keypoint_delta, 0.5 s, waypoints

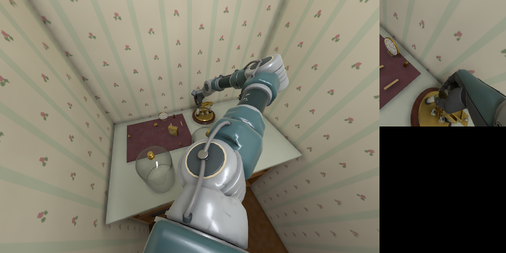R 56 561 692, -1 100 0, -47 0 88, 7, tips 19 32 125, 16 62 125, 7 45 70, -10 41 64, -22 40 57. Base. Head -73 49. Camera 698, 0 75 66, 100 0 0

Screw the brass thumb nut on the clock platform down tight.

R502500500504500494497500507t486496500i510505501m500500499r500500499l500500500 B500500499
